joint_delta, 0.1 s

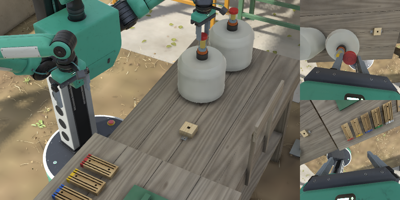R joints -14 131 39 103 -47 97 -145, 463 -346 440, 0 0 -100, 0 -100 0, 110. L joints 138 60 -113 110 -62 100 -132, 482 331 351, 0 0 -100, 0 -100 0, 43. Torso joints 489. Camera 1512 -997 1455, -54 52 -66, 72 69 -4

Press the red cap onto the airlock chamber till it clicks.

R499501500499500500499500 L520555494523488533481490 T499
